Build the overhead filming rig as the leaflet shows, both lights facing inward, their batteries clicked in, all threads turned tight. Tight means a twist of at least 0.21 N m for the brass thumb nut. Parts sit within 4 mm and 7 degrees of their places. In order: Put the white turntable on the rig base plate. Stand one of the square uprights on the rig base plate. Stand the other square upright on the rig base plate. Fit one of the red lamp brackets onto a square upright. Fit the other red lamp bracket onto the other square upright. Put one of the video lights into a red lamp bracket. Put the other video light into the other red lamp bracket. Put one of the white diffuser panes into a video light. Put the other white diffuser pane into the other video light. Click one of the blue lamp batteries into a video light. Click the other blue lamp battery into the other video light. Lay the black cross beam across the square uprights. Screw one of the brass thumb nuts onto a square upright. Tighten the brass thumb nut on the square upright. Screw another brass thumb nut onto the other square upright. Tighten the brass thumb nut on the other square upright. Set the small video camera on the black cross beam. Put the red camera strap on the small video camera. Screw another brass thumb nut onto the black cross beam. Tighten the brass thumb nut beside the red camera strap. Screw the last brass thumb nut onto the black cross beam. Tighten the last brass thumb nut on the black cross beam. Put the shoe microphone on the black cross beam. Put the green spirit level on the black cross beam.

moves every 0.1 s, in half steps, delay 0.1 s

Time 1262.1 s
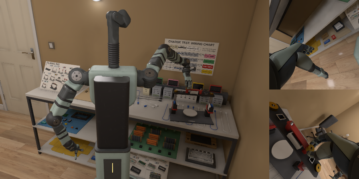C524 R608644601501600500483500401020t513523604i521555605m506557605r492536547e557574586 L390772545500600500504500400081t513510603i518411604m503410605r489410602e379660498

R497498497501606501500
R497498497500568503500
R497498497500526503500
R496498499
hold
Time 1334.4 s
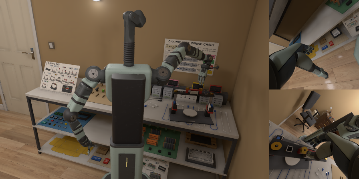C524 R634632598500600500443500418018t513525603i520556605m505557604r492534554e585563586 L412772557500600500503500400081t513510603i518411604m503410605r489410602e401660511

hold
R500496497
hold
hold
B501504505
B502513519
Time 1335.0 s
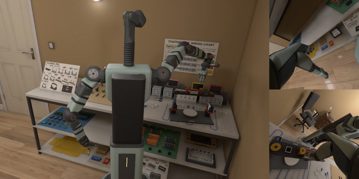C524 R634631598500600500443500418027t513520604i520559605m505559606r492534556e584563587 L412772557500600500503500400081t513510603i518411604m503410605r489410602e400660510

B504524538
B505534553
B506541562
B506543564
B506539558
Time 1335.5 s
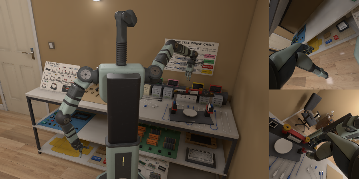C524 R608631619500600500456500410027t513520604i520559605m505559606r492534556e560562601 L394772547500600500517500402081t513510603i518411604m503410605r489410602e389660499

B505530546
B503519530
B502508514
B507505514
B517509528
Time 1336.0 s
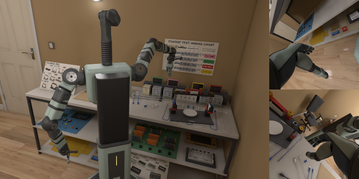C524 R577630636500600500470500405027t513520604i520559605m505559606r492534556e534563611 L376772534501600500531500405081t513510603i518411604m503410605r489410602e379660486

B527516546
B533521558
B536523564
B535522561
B529519551
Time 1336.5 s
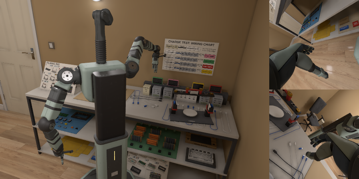C524 R543631665500600500486500401027t513520604i520559605m505559606r492534556e504562632 L362772530500600500547500412081t513510603i518411604m503410605r489410602e373660483

B520513536
B509506518
hold
hold
hold
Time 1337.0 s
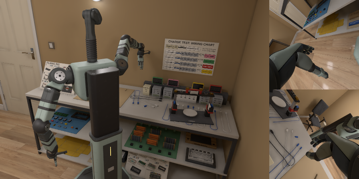C524 R518630679500600500497500400027t513519604i520559605m505559606r492534556e483562642 L354772525500600501557500418081t513510603i518411604m503410605r489410602e370660479

hold
hold
hold
hold
hold
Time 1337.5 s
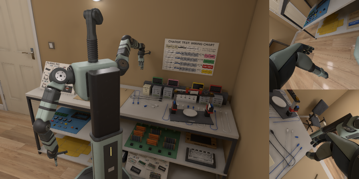C524 R519631679500600500497500400027t513519604i520559605m505559606r492534556e483563643 L354772525500600500557500418081t513510603i518411604m503410605r489410602e370660479

hold
hold
R494500500500488500500
R485504500500472500500
R470510504500456500500
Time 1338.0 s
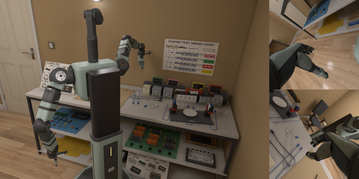C524 R519631679500600500500500400027t513519604i520559605m505559606r492534556e483563643 L354772525500600500556500417081t513510603i518411604m503410605r489410602e370660479

R455516508500442500500
R443520513502436499500
R436524515502432499500
R432526516500432500500
R430528517499432498500
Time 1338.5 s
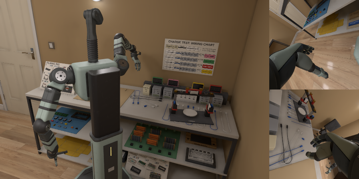C524 R507636682500600500550500413027t513519604i520559605m505559606r492534556e467559641 L354772525500600500556500417081t513510603i518411604m503410605r489410602e370660479

R428530517502434499500
R426530518502432499500
R428530517500432500500
R428532517500434500500
R426532518500434500500e434514472
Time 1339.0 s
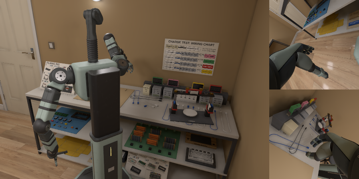C524 R487644688500600500591500459027t513519604i520559605m505559606r492534556e447560635 L354772525500600500556500417081t513510603i518411604m503410605r489410602e370660479

R429530519502434499500e436516470
R428530517502432499500
R430530517501432502500
R432532516500432500500
R434532518500434500500
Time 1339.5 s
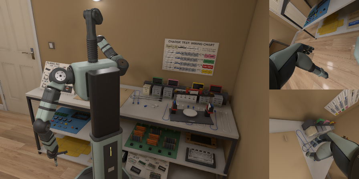C524 R468653693500600500598500520027t513519604i520559605m505559606r492534556e432564627 L354772525500600500556500417081t513510603i518411604m503410605r489410602e370660479

R434530518501434502500e482510488
R436528517502434501500e499500498
R438528517502432499500e508498506
R442528516500432500500e507502511
R442528516500432500500e503510510
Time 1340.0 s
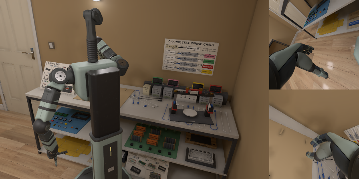C524 R450661698501600500568500573027t513519604i520559605m505559606r492534556e428566625 L354772525500600500556500417081t513510603i518411604m503410605r489410602e370660479

R444528515502434501500e499516511
R443530513501432502500
R447526512500432500500
R449528512500432500500
R452526513502432501500
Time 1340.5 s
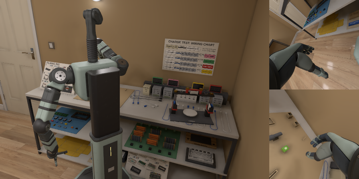C524 R434669702501600500512500599027t513519604i520559605m505559606r492534556e429569628 L354772525500600500556500417081t513510603i518411604m503410605r489410602e370660479

R454526513501432502500
R455526510500434500500
R458526511500434500500
R459526509500432500500
R461526508500432500500
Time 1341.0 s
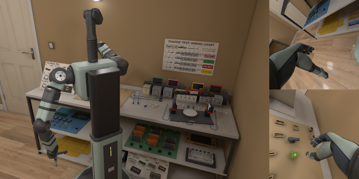C524 R421677705500600500452500588027t513519604i520559605m505559606r492534556e434578637 L354772525500600500556500417081t513510603i518411604m503410605r489410602e370660479

R463528508501432502500
R465528507501434502500
R469528506500440500500
R474526505500454500500
R480524503501470502500
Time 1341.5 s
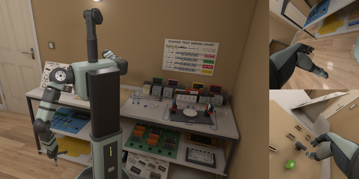C524 R411684708501600500410501545027t513519604i520559605m505559606r492534556e445596646 L354772525500600500556500417081t513510603i518411604m503410605r489410602e370660479

R486522502501486502500
R492520500
R496512499
hold
hold
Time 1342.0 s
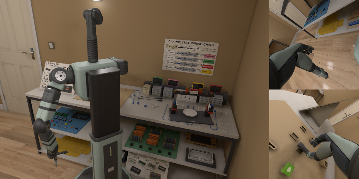C524 R408690708500600500405500532027t513519604i520559605m505559606r492534556e452610649 L354772525500600500556500417081t513510603i518411604m503410605r489410602e370660479

hold
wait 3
R501510498500498500500
R501522498
R501528498501498502500
R502524499
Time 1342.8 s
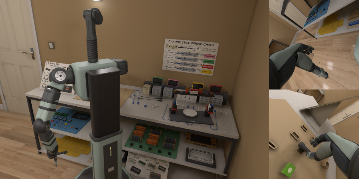C524 R408693709500600500405500531027t513519604i520559605m505559606r492534556e454615648 L354772525500600500556500417081t513510603i518411604m503410605r489410602e370660479

R506522500
R504516499
R499508496
hold
hold
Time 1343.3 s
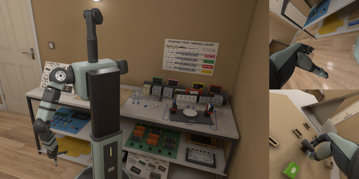C524 R408698709499600500405500530027t513519604i520559605m505559606r492534556e458624647 L354772525500600500556500417081t513510603i518411604m503410605r489410602e370660479

hold
Rt500502500i500499500m500497499
Rt500505500i500495500m500494499
hold
Rt500504500i500495500m500495500
Rt500503500i500495500m500496500
